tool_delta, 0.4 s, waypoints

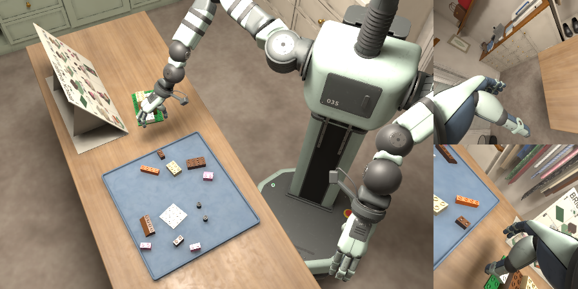R -212 1183 937, 2 100 -1, -91 2 -42, 68, tips 12 -1 104, 20 79 105, 5 79 105, -8 34 55. L 269 890 345, 0 100 0, 41 0 91, 81, tips 13 10 103, 18 -89 104, 3 -89 105, -11 -90 102. Base. Camera 1280, 0 82 58, 100 0 0

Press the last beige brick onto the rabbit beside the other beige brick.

R553500506501499432500t500500500i500500500m500500500r500500500 L500500500 B500500500
